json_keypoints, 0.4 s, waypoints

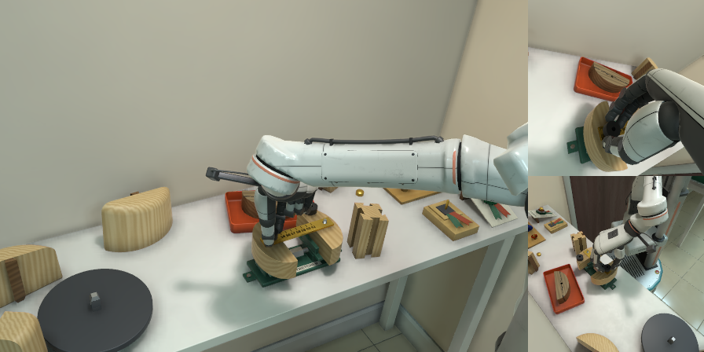R 417 396 920, 1 0 -100, 94 -33 1, 23, tips 20 43 177, 34 87 178, 9 87 178, -15 61 79, -31 59 72. Base. Camera -464 560 1681, 81 -13 -57, -11 -99 6
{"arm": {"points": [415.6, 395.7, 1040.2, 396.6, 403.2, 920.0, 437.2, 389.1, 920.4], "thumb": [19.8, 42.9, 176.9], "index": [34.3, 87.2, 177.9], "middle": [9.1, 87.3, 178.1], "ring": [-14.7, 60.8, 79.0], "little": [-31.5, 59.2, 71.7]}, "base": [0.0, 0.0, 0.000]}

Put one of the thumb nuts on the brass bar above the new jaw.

{"arm": {"points": [416.2, 395.7, 1038.4, 392.8, 403.8, 918.3, 441.1, 387.0, 918.6], "thumb": [20.3, 37.8, 176.9], "index": [34.2, 93.2, 177.8], "middle": [9.1, 93.4, 178.1], "ring": [-14.3, 60.6, 79.4], "little": [-30.5, 59.1, 72.0]}, "base": [-0.2, 0.0, 0.000]}
